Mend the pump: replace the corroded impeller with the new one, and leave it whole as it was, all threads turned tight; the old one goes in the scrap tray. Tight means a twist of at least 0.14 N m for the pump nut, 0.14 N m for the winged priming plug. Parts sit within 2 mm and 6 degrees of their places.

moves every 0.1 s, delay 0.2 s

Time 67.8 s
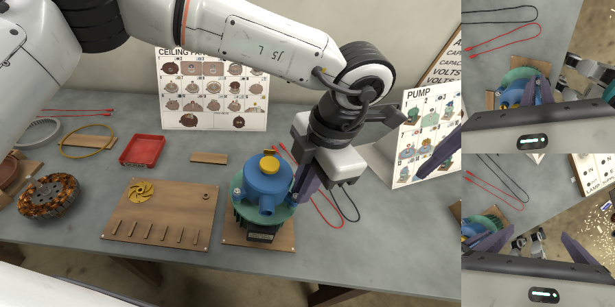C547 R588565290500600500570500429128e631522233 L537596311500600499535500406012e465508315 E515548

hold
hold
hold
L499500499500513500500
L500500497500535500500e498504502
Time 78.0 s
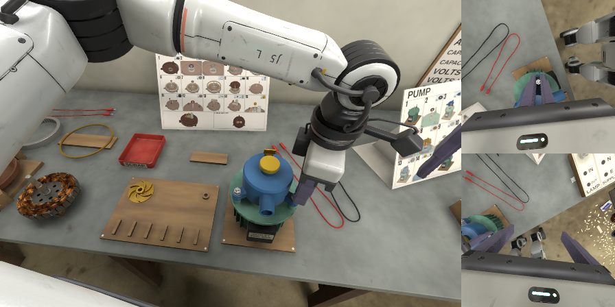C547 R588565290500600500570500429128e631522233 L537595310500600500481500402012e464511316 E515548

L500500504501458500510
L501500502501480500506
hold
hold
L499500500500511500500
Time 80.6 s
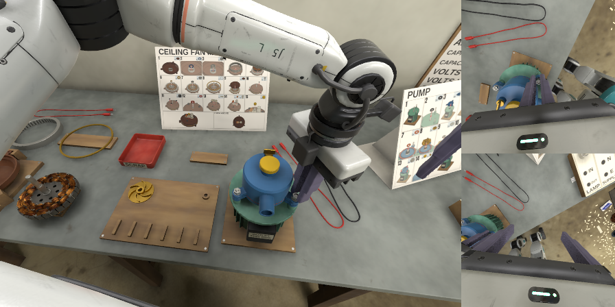C547 R588565290500600500570500429128e631522233 L537595311500600500539500408012e465508314 E515548

L501500501501500500510
L501500501501500500506
hold
L501500501500501499500
L499500501500505500500
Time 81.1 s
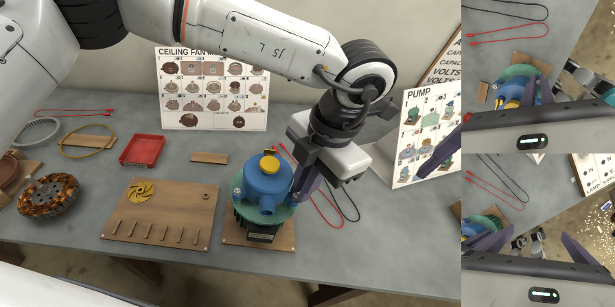C547 R588565290500600500570500429128e631522233 L537595311500600500540500408022e465508314 E515548

L499500499500524500500
L501500496500544500500
L500500495500553500500
L499500496500555500500
L498500496500554500500e499505502
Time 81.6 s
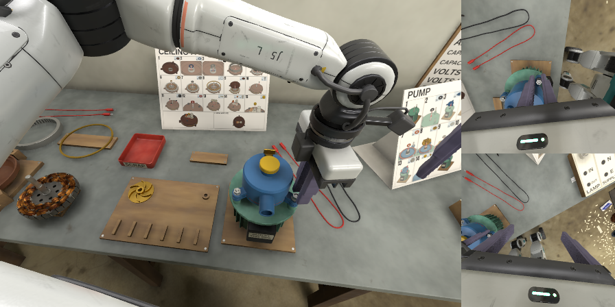C547 R588565290500600500570500429128e631522233 L537595310500600500484500401018e464511316 E515548

L498500496500554500500e498505502
L497500497501554500500
L496501498500554500500
L496501499500555501500
L496500500500551501482
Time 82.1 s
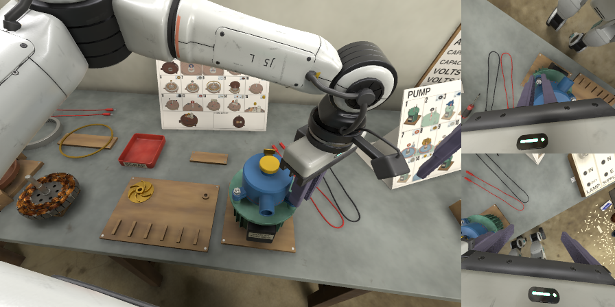C547 R588565290500600500570500429128e631522233 L536595308501600500407501464018e462515318 E515548

L498500500500531500500
L499500500500510500500
hold
hold
hold
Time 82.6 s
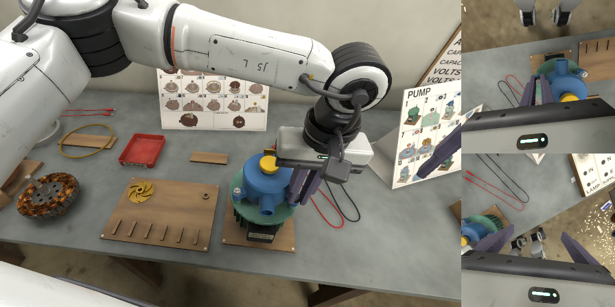C547 R588565290500600500570500429128e631522233 L535595308500600500401500512012e461518319 E515548

L501500499500496500500
L502500500500476500500
L504500500500454500500e504492497
L504500501500445500500e505489496
L504500502500444500500e504490496
L504499503500444499500e504491496
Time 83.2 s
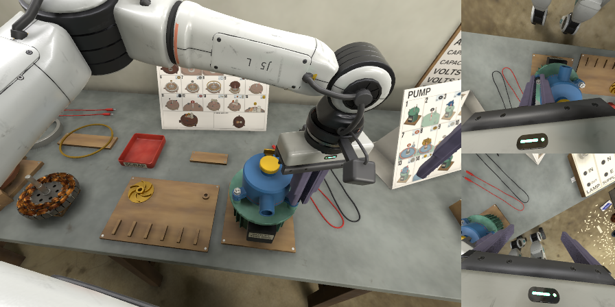C547 R588565290500600500570500429128e631522233 L536595309500600500406500465012e463515317 E515548

L504499503500444499500
L503498504500443500500
L502497504500447500500
L501498503501468499500
L501499501501489499500
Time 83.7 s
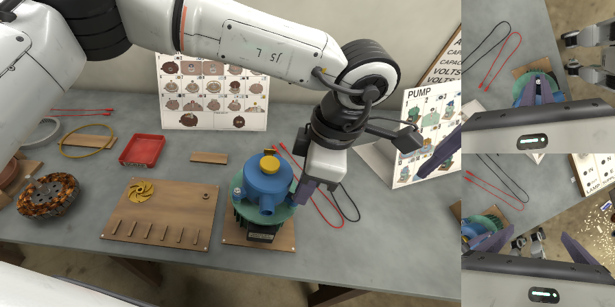C547 R588565290500600500570500429128e631522233 L537595310499600499486499401012e464510315 E515548

L501500501
hold
L501498501
L501488500
L500474501
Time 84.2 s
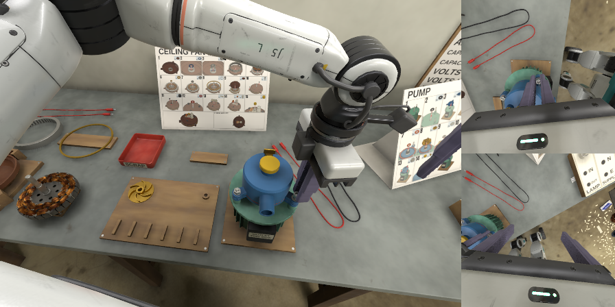C547 R588565290500600500570500429128e631522233 L537593311500600500506500400012e464509315 E515548

L494461502
L487454505
L469467512500497501500e469482499
L452485518499493501500e454489503
L445496521499492500500e447496504
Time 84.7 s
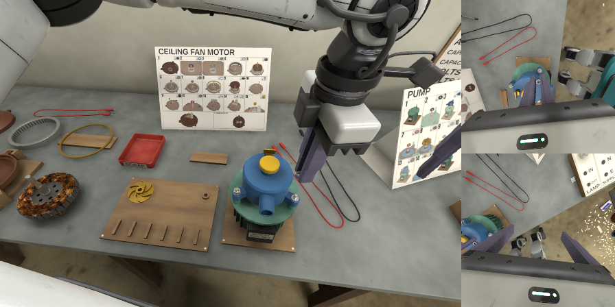C547 R588565290500600500570500429128e631522233 L527575315500600501509501400012e455500314 E515548

L443500522500492501500
L444500522500493501500
L444500522500493501500
L443501522500492501500
L444502523500492501500e454507488
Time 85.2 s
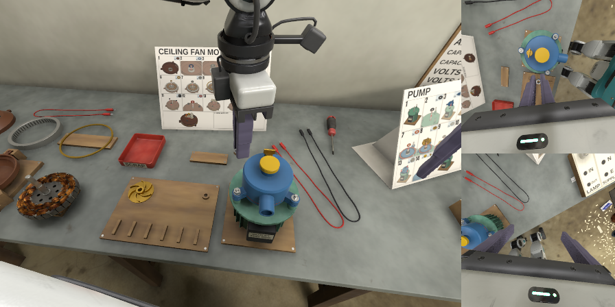C547 R588565290500600500570500429128e631522233 L496574327501600501523500403012e425501314 E515548

L445507522499492501500e457510487
L447514521500492501500e461514487
L452527519500493501500e467518489
L460539516500495501500
L472549512500497501500
